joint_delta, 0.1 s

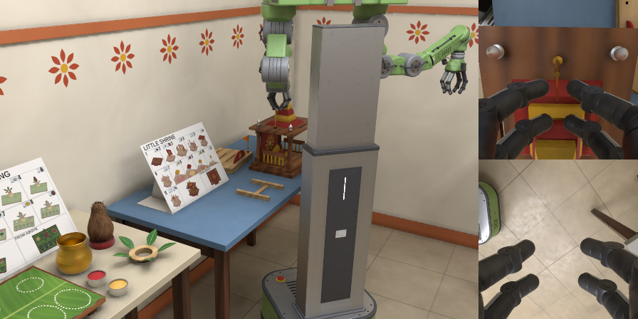R joints 82 19 56 43 105 164 108, 155 -707 400, 0 0 -100, 9 -100 0, 40, tips 18 -28 147, 18 28 147, -18 27 147, -18 -27 147. L joints -24 -35 88 57 62 -152 -51, 394 66 317, -6 6 -100, 74 67 -1, 14, tips 19 14 146, 18 -16 146, -18 -13 146, -18 13 146. Torso joints 843. Base. Camera -1777 885 895, 90 -26 -34, -28 -96 0

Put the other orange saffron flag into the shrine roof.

R500500493506503497503499t501500500i500500500m500500500r500500500 L500501538486562429562501t500501501i500500500m500498500r500501500 T502 B500500500
